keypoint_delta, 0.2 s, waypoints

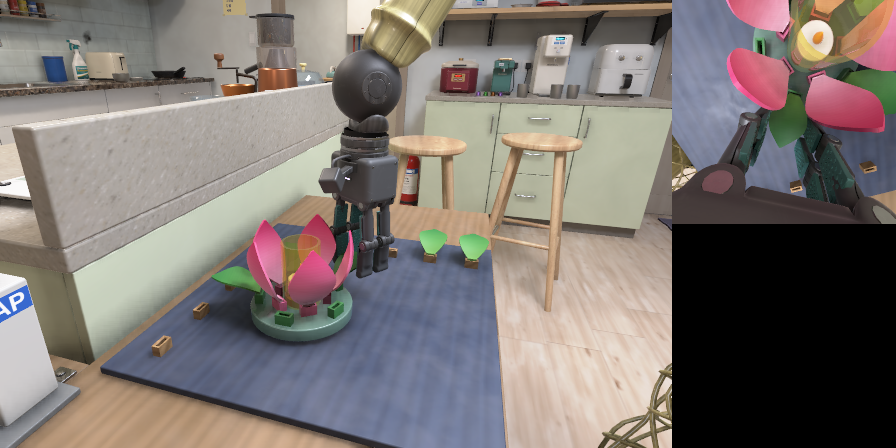R 37 260 539, -1 100 -2, -60 1 80, 42. Base. Camera 331, 0 37 93, 100 -1 0

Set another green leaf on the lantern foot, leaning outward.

R500500500509500487490501513 B500500500
